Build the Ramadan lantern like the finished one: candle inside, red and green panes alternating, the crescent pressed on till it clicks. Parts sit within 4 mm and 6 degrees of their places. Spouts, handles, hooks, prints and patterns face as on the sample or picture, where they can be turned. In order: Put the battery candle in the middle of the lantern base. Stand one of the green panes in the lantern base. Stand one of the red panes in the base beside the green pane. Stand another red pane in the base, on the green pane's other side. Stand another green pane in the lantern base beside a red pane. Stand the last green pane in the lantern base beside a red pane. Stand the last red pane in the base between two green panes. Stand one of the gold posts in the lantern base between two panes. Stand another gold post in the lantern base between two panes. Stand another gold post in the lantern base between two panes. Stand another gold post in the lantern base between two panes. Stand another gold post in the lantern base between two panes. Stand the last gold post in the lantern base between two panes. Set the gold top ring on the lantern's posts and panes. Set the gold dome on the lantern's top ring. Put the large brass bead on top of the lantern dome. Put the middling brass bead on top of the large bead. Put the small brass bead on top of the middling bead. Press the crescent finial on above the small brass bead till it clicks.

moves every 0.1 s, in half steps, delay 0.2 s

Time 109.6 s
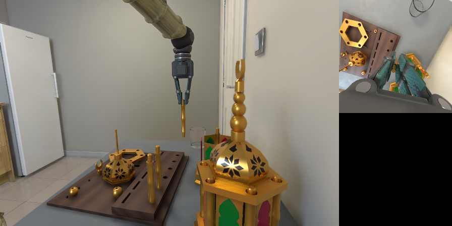C509 R514515422499600500599500483012e441428331

R546466417e506502447
R546474417e505504451
R549476415e503504455
R549484415e504508457
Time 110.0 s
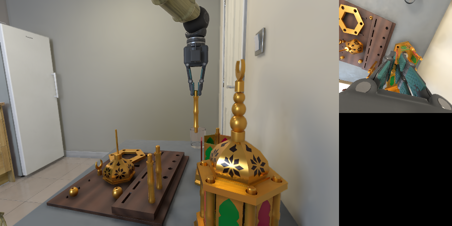C509 R524507404499600500599501483012e442428320

R545494418e506512460
R538510433e507516467
R528522450
R516526474
